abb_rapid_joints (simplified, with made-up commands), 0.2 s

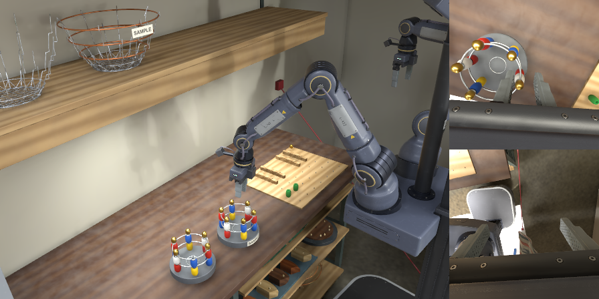R joints -17 -19 -22 103 -27 93 -6, 278 -376 378, 0 0 -100, 0 -100 0, 110. L joints 2 25 -36 99 1 42 -17, 437 439 148, 10 1 -99, 32 -95 2, 30. Torso joints 565. Base. Camera -429 1287 993, 65 -59 -48, -69 -73 -4
T_ROB_R: MoveAbsJ [-17.2,-19.2,-22.4,102.6,-27.3,92.8,-6.2], v10, fine, tool0;
T_ROB_R: g_MoveTo 110.0;
T_ROB_L: MoveAbsJ [2.0,25.4,-36.0,99.4,1.5,42.4,-16.7], v10, fine, tool0;
T_ROB_L: g_MoveTo 30.0;
Set_torso [564.9];
Set_base [0.0,0.0,0.0];

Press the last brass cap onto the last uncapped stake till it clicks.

T_ROB_L: MoveAbsJ [-4.9,26.4,-35.3,102.5,0.2,39.3,-10.8], v300, fine, tool0;
Set_base [0.0,0.1,0.0];
